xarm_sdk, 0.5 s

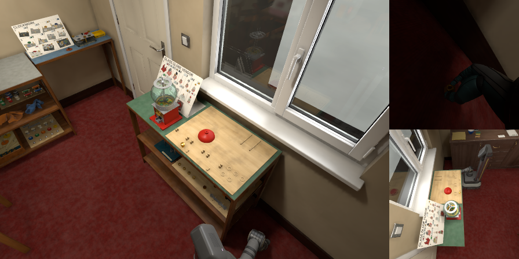R 513 -2 31, -3 -11 -99, 98 -19 -1, 9, tips 13 25 104, 13 56 105, 5 38 53. Base. Camera -235 7 1920, 46 49 -74, 73 -68 0
arm.set_servo_cartesian([513.1, -2.1, 31.0, -179.6, 6.3, 79.1])
arm.set_gripper_position(98)
arm.move_thumb(12.8, 24.9, 104.4)
arm.move_index(12.9, 55.9, 105.3)
arm.move_middle(5.5, 37.8, 52.8)
base.move(0.0, 0.0, 0.0)

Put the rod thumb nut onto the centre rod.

arm.set_servo_cartesian([506.4, -18.3, 32.2, -180.2, 28.8, 79.0])
arm.set_gripper_position(0)
arm.move_thumb(13.6, 34.0, 102.4)
arm.move_index(14.1, 46.8, 103.1)
arm.move_middle(5.4, 37.3, 53.4)
base.move(0.0, -0.2, 0.0)
